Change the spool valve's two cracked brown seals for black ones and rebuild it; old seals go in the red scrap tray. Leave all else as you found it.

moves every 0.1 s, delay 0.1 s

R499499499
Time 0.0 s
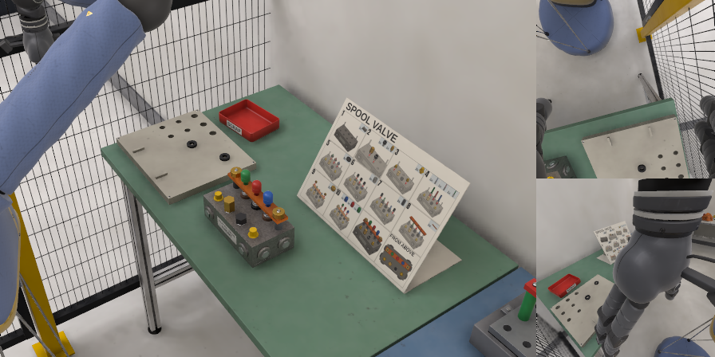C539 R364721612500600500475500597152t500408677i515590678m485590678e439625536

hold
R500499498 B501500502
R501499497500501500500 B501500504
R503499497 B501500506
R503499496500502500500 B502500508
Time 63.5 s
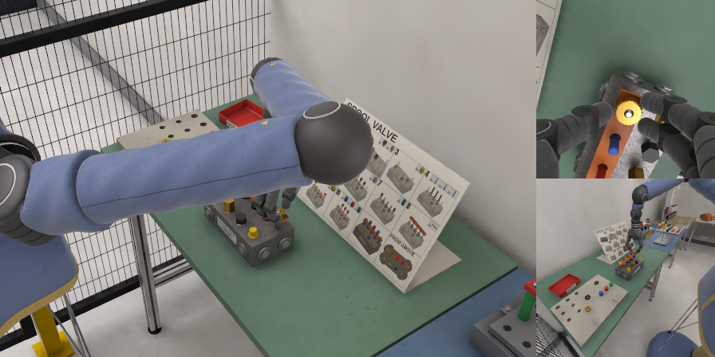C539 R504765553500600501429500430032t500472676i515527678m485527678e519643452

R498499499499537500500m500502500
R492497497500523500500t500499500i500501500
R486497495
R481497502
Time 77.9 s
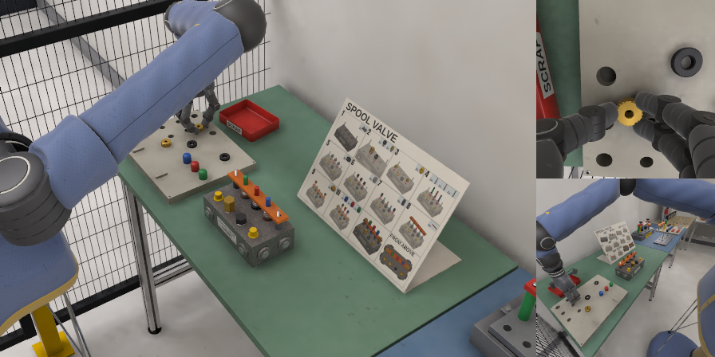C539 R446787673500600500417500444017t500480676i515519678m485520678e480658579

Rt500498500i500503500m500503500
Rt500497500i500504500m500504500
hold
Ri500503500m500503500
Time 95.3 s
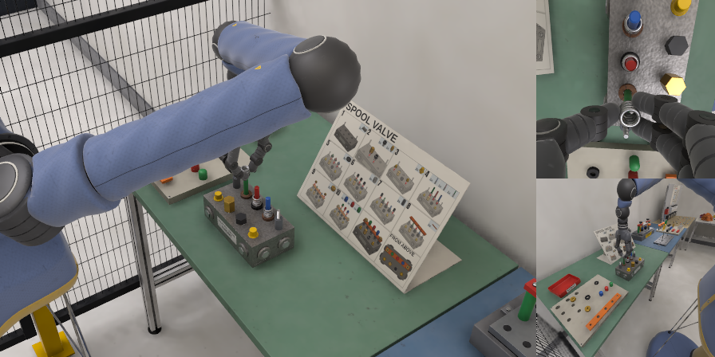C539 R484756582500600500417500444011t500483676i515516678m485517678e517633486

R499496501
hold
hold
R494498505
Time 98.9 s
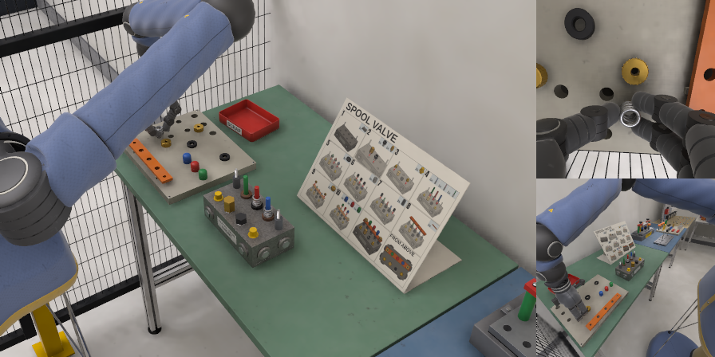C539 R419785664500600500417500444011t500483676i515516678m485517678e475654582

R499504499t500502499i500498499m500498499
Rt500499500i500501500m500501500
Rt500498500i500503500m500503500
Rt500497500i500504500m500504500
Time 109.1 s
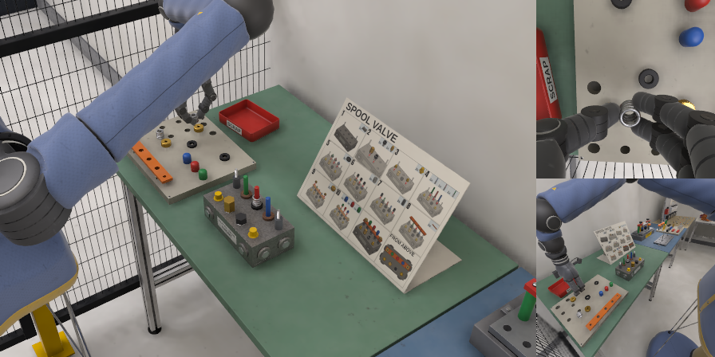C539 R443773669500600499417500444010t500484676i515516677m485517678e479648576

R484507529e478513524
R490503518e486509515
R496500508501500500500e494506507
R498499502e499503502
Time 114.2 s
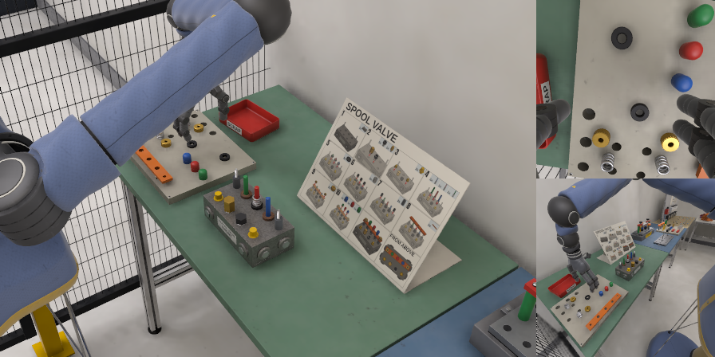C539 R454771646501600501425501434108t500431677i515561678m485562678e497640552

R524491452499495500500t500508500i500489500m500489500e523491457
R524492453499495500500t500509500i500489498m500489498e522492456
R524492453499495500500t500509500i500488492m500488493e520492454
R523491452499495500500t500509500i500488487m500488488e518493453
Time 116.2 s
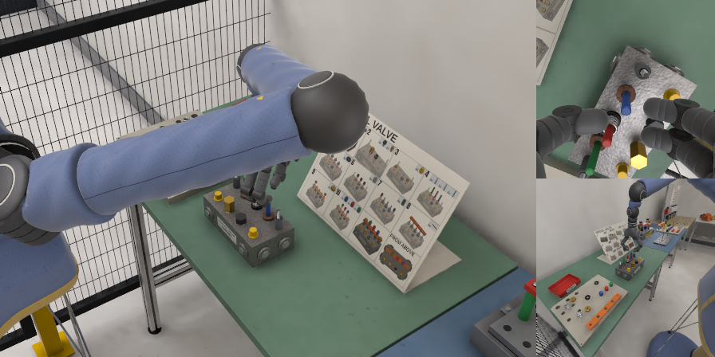C539 R498761562500600500449500414031t500472658i515526660m485526660e518635462

R499506500e501502502
R499514500500500499500
R499522500
R499527501
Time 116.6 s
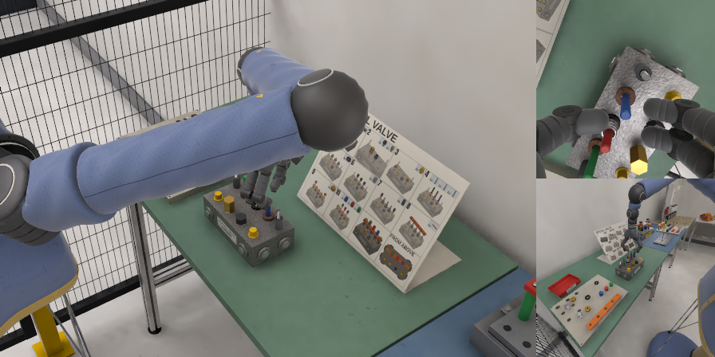C539 R498765561500600500449500414031t500472658i515526660m485526660e519637465

R498528500e510525504
R498525500e512532500
R499518500e509526499
R499511500
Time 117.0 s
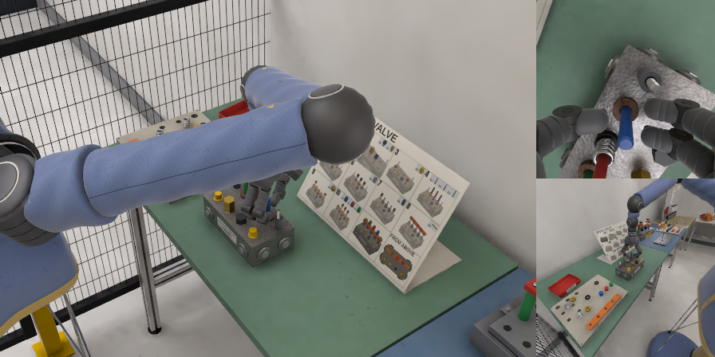C539 R498777561500600500449500414031t500472658i515526660m485526660e523647467

R498504500
hold
hold
Rt500504500i500496500m500496500
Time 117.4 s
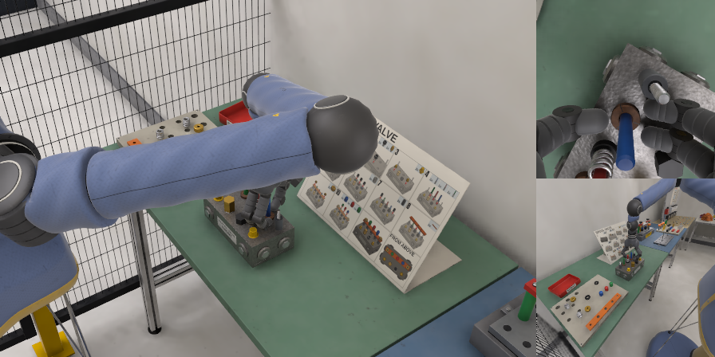C539 R498779561500600500449500414031t500472658i515526660m485526660e523648467

Rt500507500i500493500m500493500
Rt500502500i500499500m500499500
Rt500501500i500498500m500498500
Rt500502500i500495500m500495500
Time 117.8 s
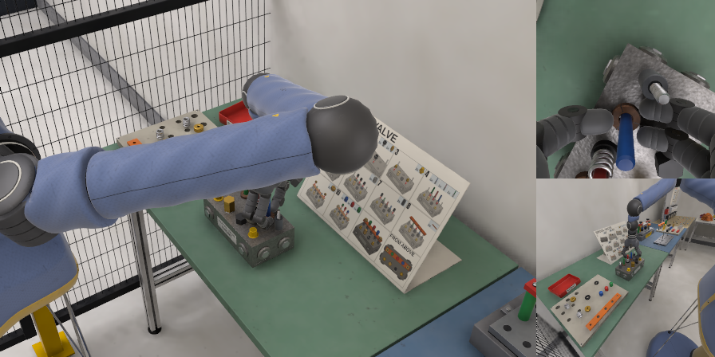C539 R498779561500600500449500414024t500476658i515522660m485523660e523648467

Ri500495500m500495500
Rt500504500i500495500m500495500
Rt500499500i500501500m500499500
Rt500501499i500499499m500498499
Rt500503498i500497499m500497498
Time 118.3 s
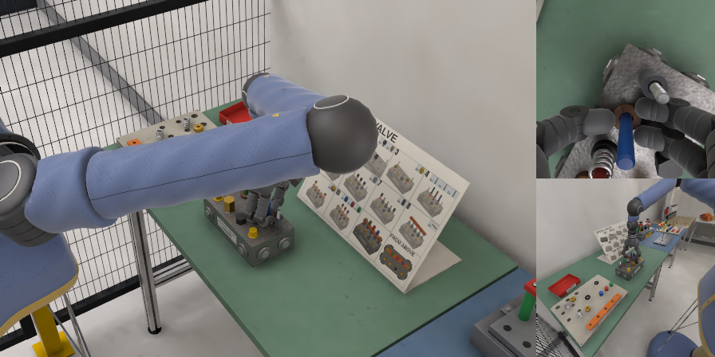C539 R498779561500600500449500414018t500478658i515518660m485519660e523648467

Rt500504498i500497499m500496498
R499494500t500503498i500498499m500497498
R499488500t500504499i500497499m500496499
R498480500
R498473500
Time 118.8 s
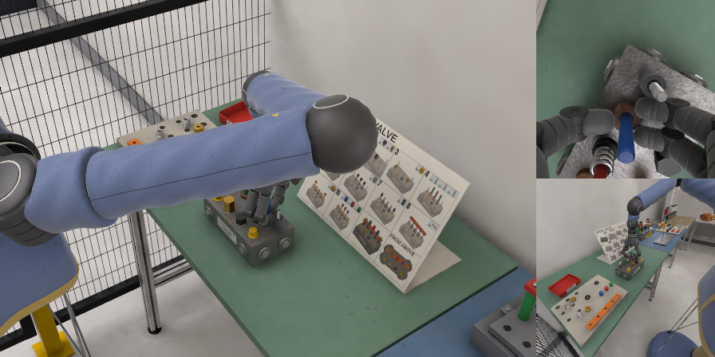C539 R498776561500600500449501414017t500478658i515518660m485519660e523646465

R498468500m500496498
R498469500e493485493
R499474501e494486495
R499481501
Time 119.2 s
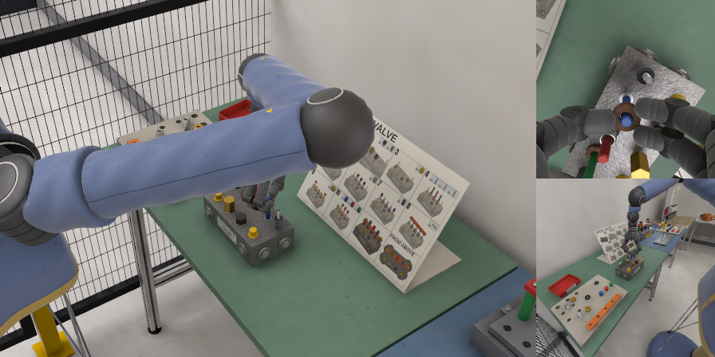C539 R498764561501600501449501414017t500478659i515518660m485519661e520640462

R498490500
R499496500
hold
hold
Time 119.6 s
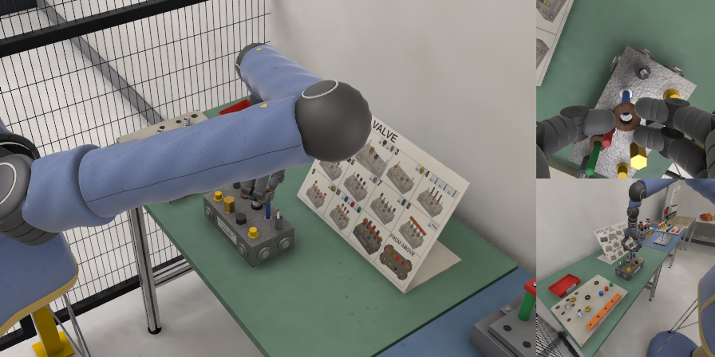C539 R498760561500600500449501414017t500478659i515518660m485519661e519639462

R497497506499502500500
R497496514499506500500
R496495525500510500500
R495495533500514500500
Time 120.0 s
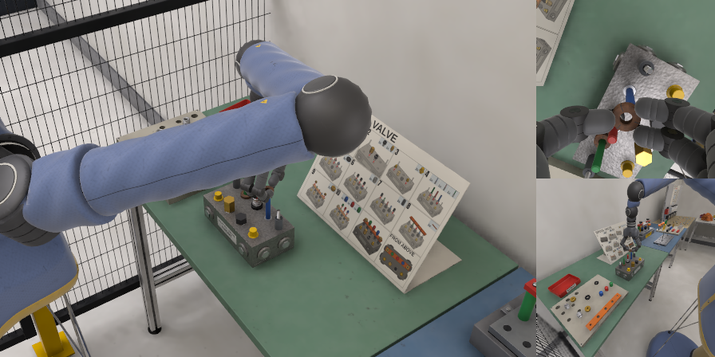C539 R498760566500600500443500418017t500478659i515518660m485519661e520638468

R495497539500516500500t500504498e500498538
R495501544500517500500t500505497i500496498m500495497e500500542
R495504545501518500500e500504542
R494507545501519500500
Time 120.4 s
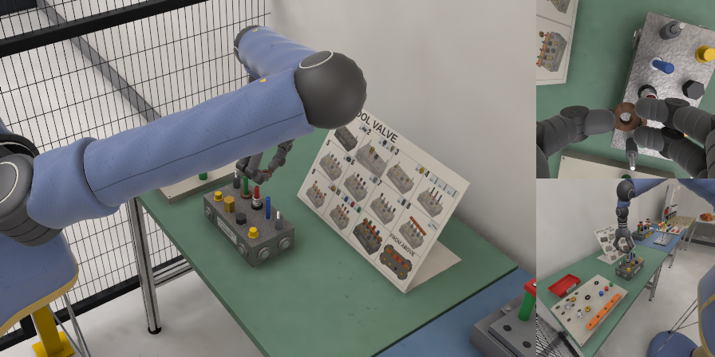C539 R496760583500600499425499434017t500478659i515518660m485519660e519637487

R494508544501519499500
R494509544501518499500
R494509544501518500500
R495509544501518500500e495512540
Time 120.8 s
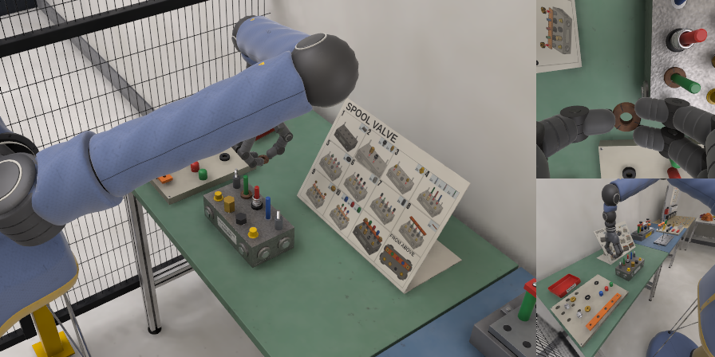C539 R494764603500600499410500457017t500478659i515518660m485519660e518641506

R495509545501518500500e493512542
R494508545501518499500e492514541
R494509544501519499500e492517540
R495509544501519500500e490515539
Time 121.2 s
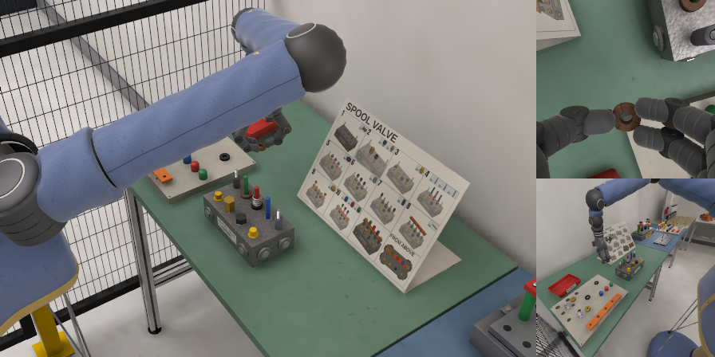C539 R492768622500600499401500484017t500478659i515518660m485519660e514646525

R495509544501518500500e489516539
R495509544501518499500
R494509544501518499500
R494508545501518499500
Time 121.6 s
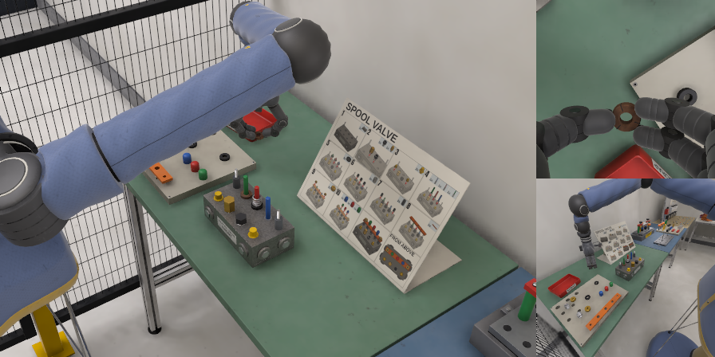C539 R491773641499600499401500512017t500478659i515518660m485519660e508653542

R494509544500518499500
R495509544501518499500e478516541
R494509544501518500500e473508541
R495508544501519500500e470508542
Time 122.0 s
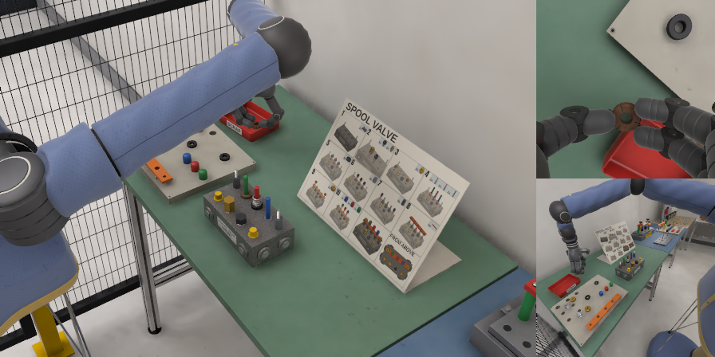C539 R489777661499600499408500539017t500478659i515518660m485519660e498659560

R495508544501519499500
R495509544501518499500
R495509541501517499500
R496508536501515499500
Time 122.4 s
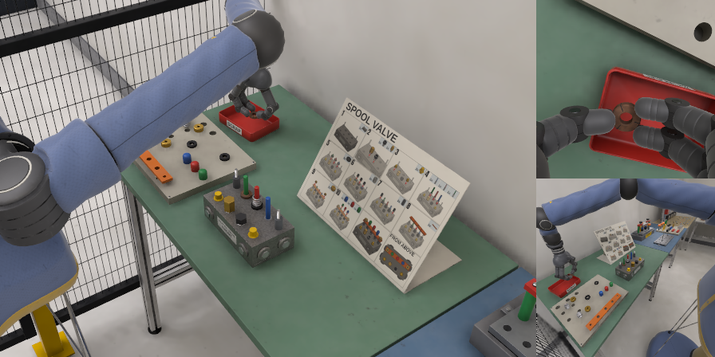C539 R487782680499600499422500563017t500478659i515518660m485519660e485666577

R497505527501511499500
R498503517500507499500
R499500507t500504498
Ri500497499m500496498
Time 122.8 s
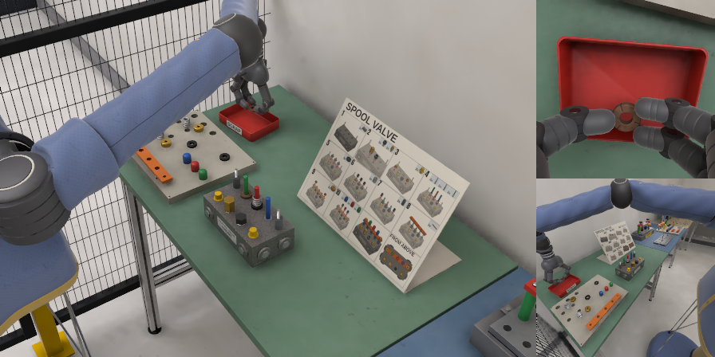C539 R486784691499600499432500574017t500478659i515518660m485519660e477672585

R500498499501500499500
hold
hold
R498505500
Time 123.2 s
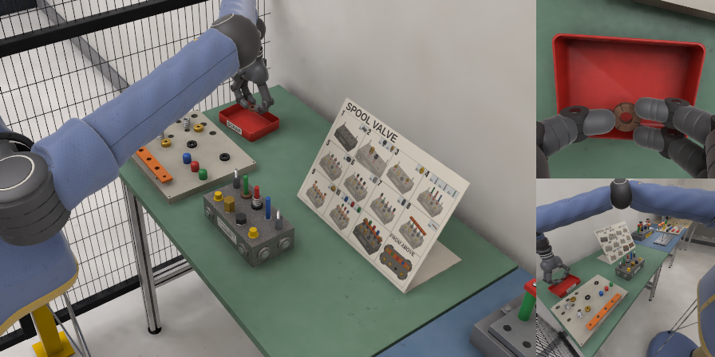C539 R487784691500600500432500574017t500478659i515518660m485519660e477671585

R497513500500499500500
R497521499
R498523499
R499519499
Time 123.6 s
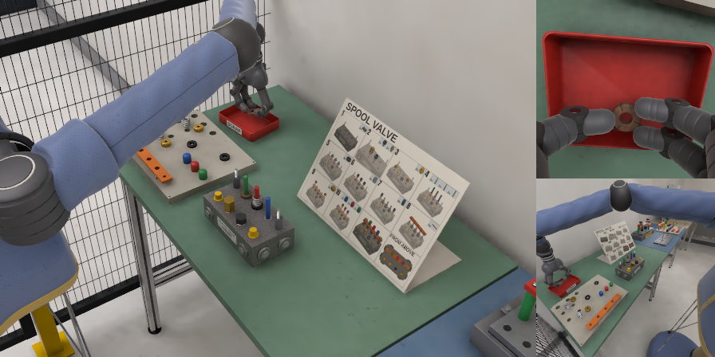C539 R486791691500600499432500573017t500478659i515518660m485519660e477677585

R499511500t500503499i500498499m500497499
Rt500501500i500499500m500499500
R498500500t500499500i500501500m500501500
Rt500497500i500502500m500502500
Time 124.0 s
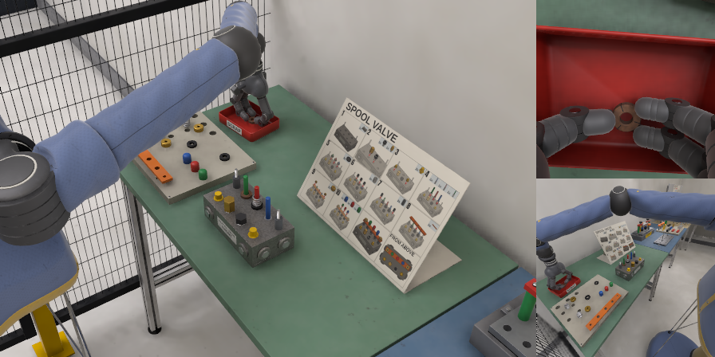C539 R486795691500600500432500573017t500478659i515518660m485519661e477679586

Rt500496500i500504500m500504500
Rt500496500i500504500m500504500
Rt500498500i500504500
R499498499
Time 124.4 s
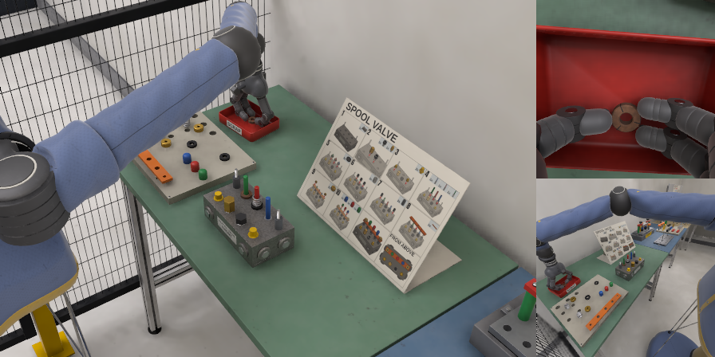C539 R486796691500600500432500573025t500474659i515522660m485522661e477679586

Rt500501500
hold
hold
R499492500
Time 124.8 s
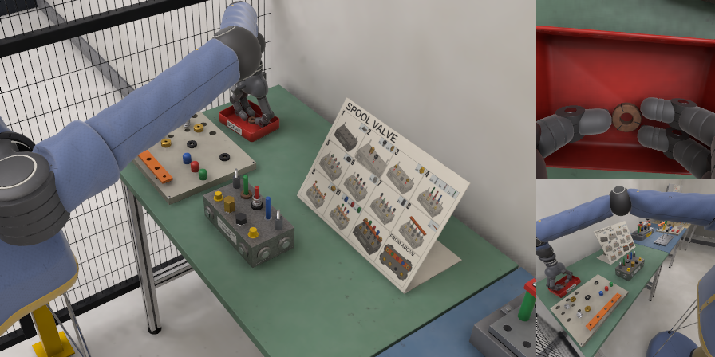C539 R486796691500600500432500573026t500475659i515523660m485523661e477679586

R499483499e497490501
R498471495500499500500
R498465487500497500500t500497500i500503500m500503500
R498471470500492500500
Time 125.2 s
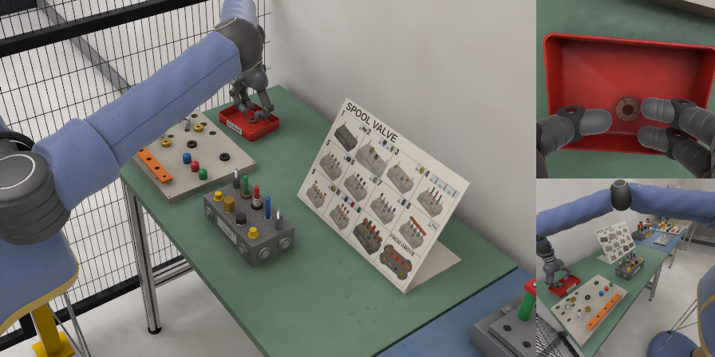C539 R486785688500600500430500572026t500475659i515524660m485524661e480670582

R499480455500488500500i500502500
R499485447500486500500
R498485446499486500500e530478459
R497486446499486501500e527479459
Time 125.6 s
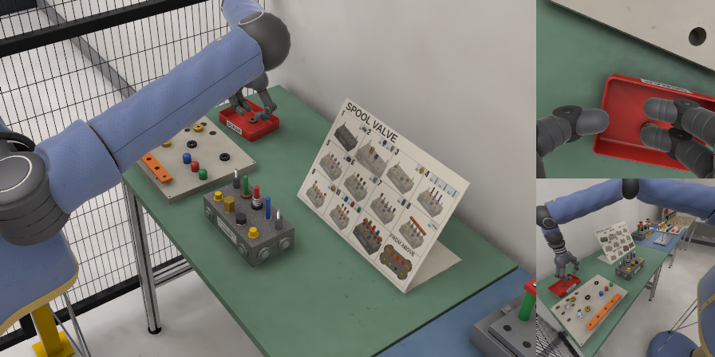C539 R486778668501600501418500557031t500472659i515526660m485526661e496659563

R497485446499486501500
R498485447499486501500
R498485447498486501500
R498485447498487501500
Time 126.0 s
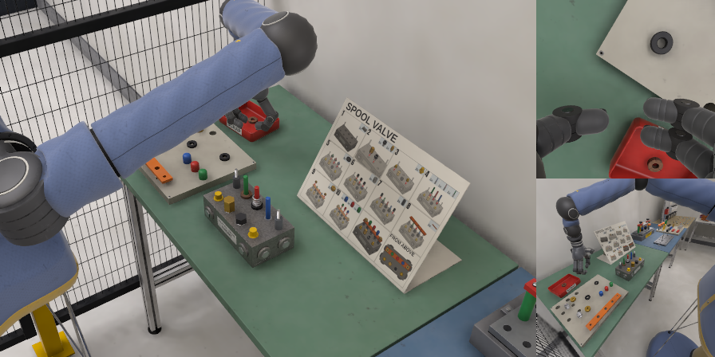C539 R485772645501600501408500539031t500472659i515526660m485526661e507651543

R497486446499486500500e516484457
R498486447499486500500e514485457
R498485447498486501500e513486456
R498486447498486501500e512488455
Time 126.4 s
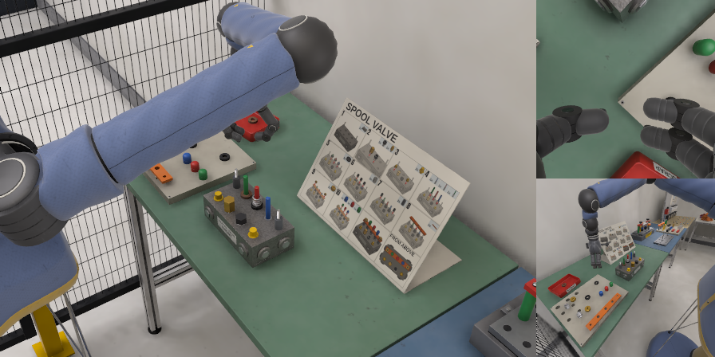C539 R485766621500600501402500519031t500472659i515526660m485526661e514643523

R498487446499486500500e511490453
R498490446499486500500e510493453
R498492447499487500500e508495453
R497495450498487501500e507497456
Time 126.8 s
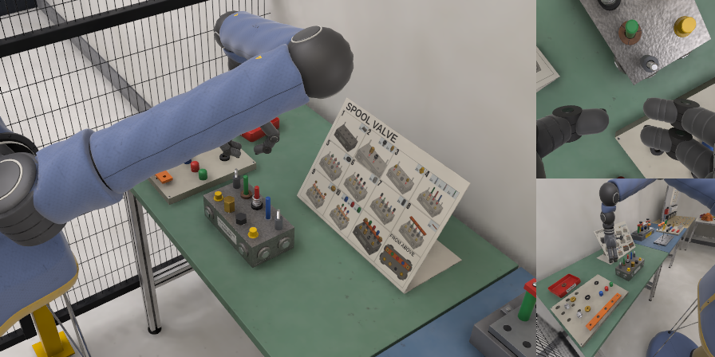C539 R484761598501600501400501498031t500472659i515526660m485526661e518639501

R498497455498488501500e506499460
R498498466499492500500
R498498479499495500500
R498498490
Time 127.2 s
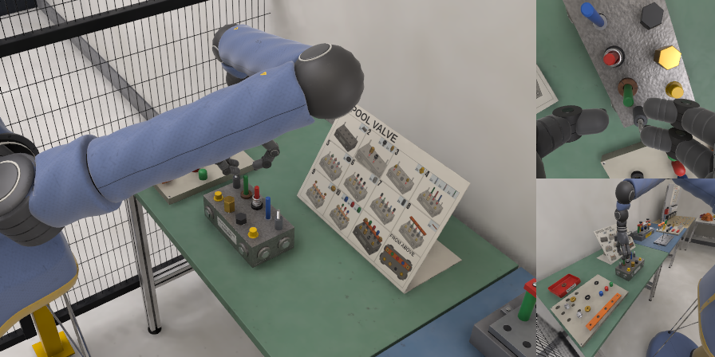C539 R484760583500600501401500485031t500472659i515526660m485526661e520638487

hold
hold
hold
R499506500
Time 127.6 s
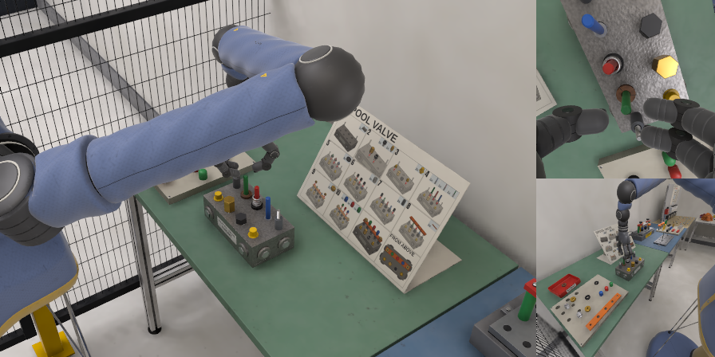C539 R484760582500600500401500485031t500472659i515526660m485526661e520638487

R499514500500499500500
R499522500
R499527500e505516506
R499529500
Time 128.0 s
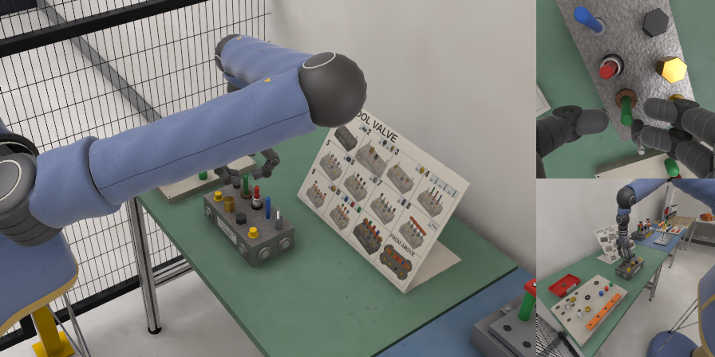C539 R484770582500600500401500484031t500472659i515526660m485526661e521643490

R498525500
R498519499
R499511499
R499505500
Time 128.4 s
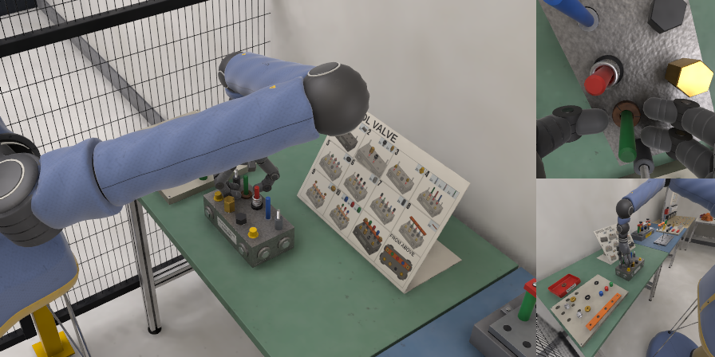C539 R484779582500600500401500484031t500472659i515526660m485526661e523649492

hold
hold
R498498500t500506500i500495500m500495500
Ri500490500m500494500
Rt500506500i500495500
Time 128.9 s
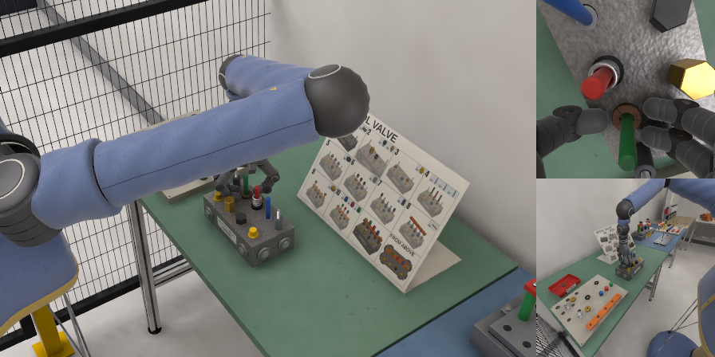C539 R484779582500600500401500484026t500475659i515524660m485524661e523649492

Ri500495500m500494500
Rt500502500i500496500m500494500
Rt500498499i500499499m500499499
Rt500500498i500498498m500498498
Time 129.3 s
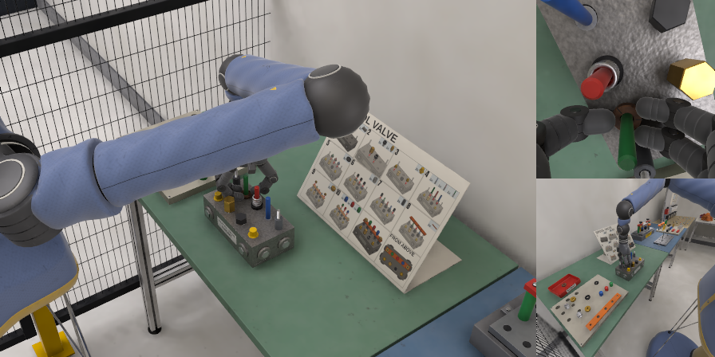C539 R484779582500600500401500484017t500478659i515518661m485519661e523649492

Rt500503497i500497497m500498497
R499498500t500504498m500497498
R499494500t500505499i500495499m500496499
R498488500t500505499
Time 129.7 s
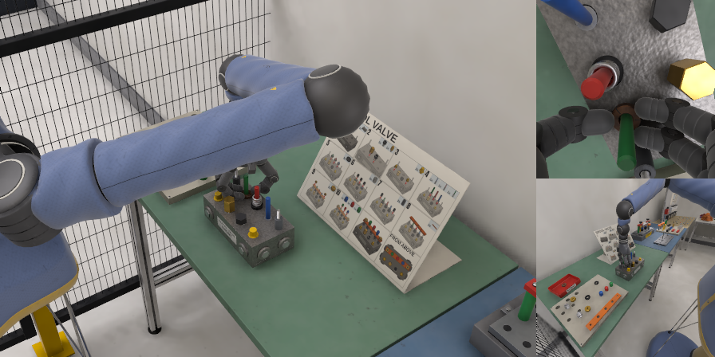C539 R484779582500600500401500484018t500478657i515518660m485518660e523649491

R498480500
R499473500m500495498e495485493
R499469501i500495497e494482492
R498468501e495483491
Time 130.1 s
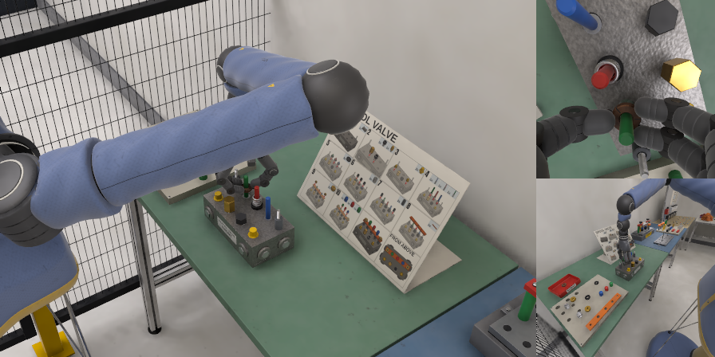C539 R484770582500600500401500484017t500478658i515518661m485518661e521642489

R498474500
R499482500
R499490500
hold
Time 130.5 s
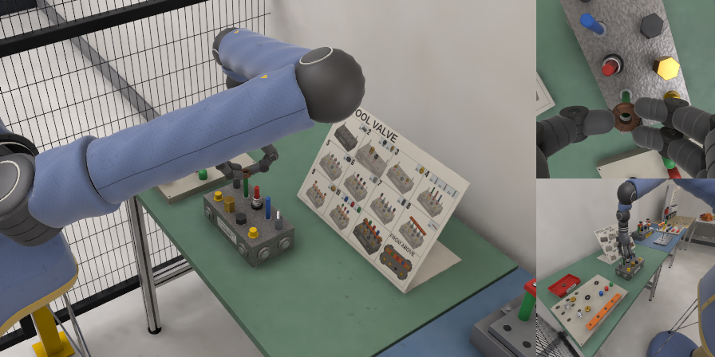C539 R484760582500600500401500484017t500478658i515517660m485518661e520638487

hold
hold
R498497507500502500500
R498495516500505500500
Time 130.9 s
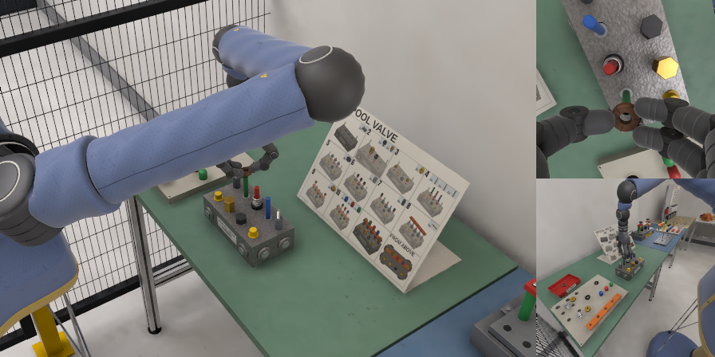C539 R484760583500600500401500485017t500478658i515517660m485518661e519638488

R497495528499508500500
R497497538500510500500
R497502546500512499500e494503542
R496507550500513500500e493506547
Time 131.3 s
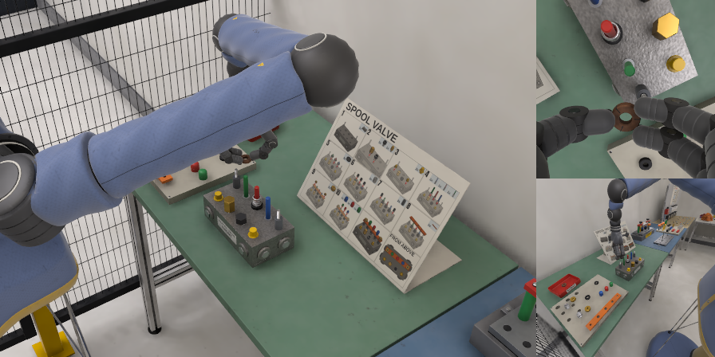C539 R484760598500600499400500499017t500478658i515517660m485518661e517638503

R496511552500514500500e493512548
R497513550501514499500e493515545
R496514550501514499500e491515544
R496513551501514499500
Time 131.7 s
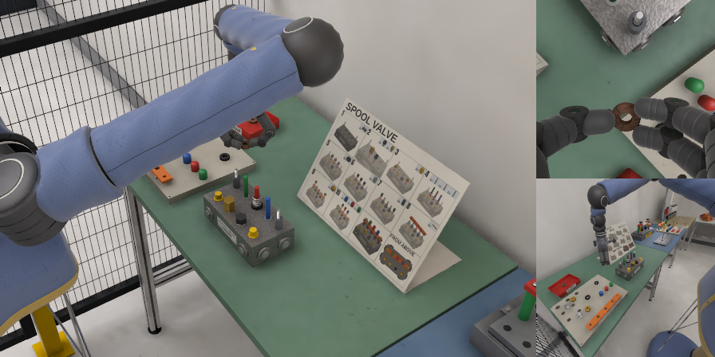C539 R483765621499600499402500520017t500478658i515517660m485518661e513643524

R496513551501514499500
R497513551502514499500
R497514550502514500500
R497514550501514500500e482520543
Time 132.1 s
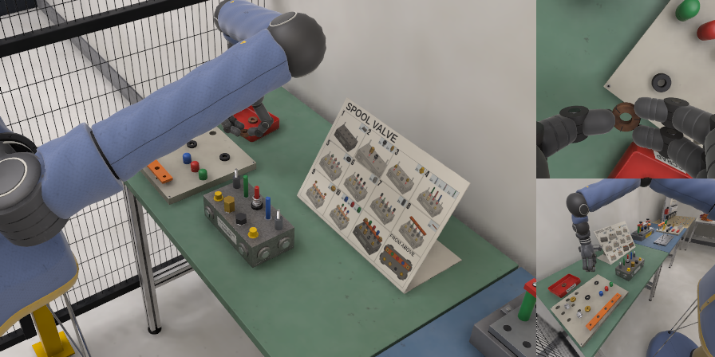C539 R481772643499600499409500541017t500478658i515517660m485518661e507651543

R497513551501514499500e478518545
R496513551501514499500
R497514551501514499500
R498514550501513499500
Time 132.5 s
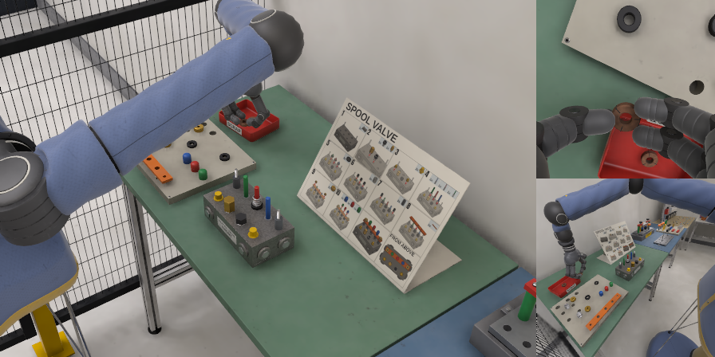C539 R480778665499600499419500559017t500478658i515517660m485518661e496659563

R497512546501512499500
R497510540501511499500
R498508530501509498500
R499504519501506498500
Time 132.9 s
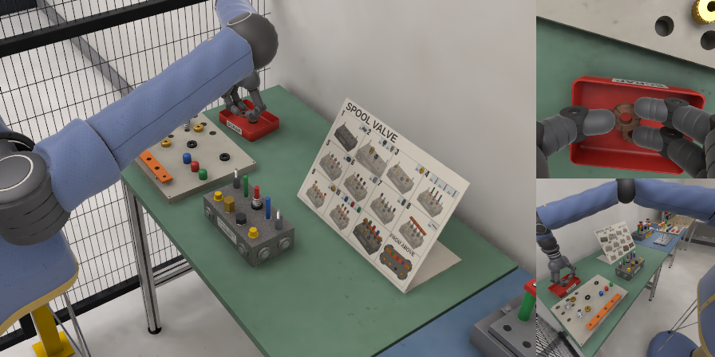C539 R480783683499600499430500571017t500478658i515517660m485518661e484668578

R499501509
R500500502
hold
R499499499501500500500
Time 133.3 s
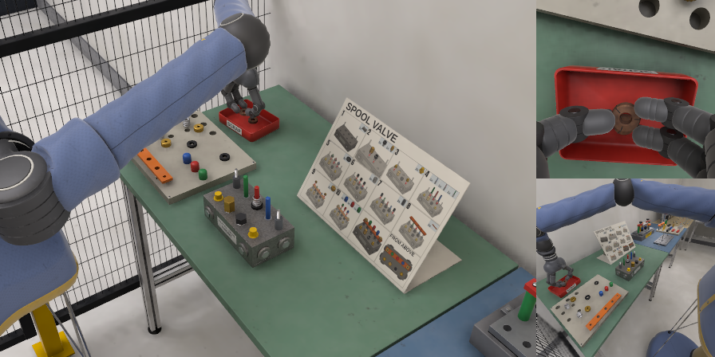C539 R480784685500600499432500573017t500478658i515517660m485518661e482669580

hold
hold
R499505500
R499513500e495510507
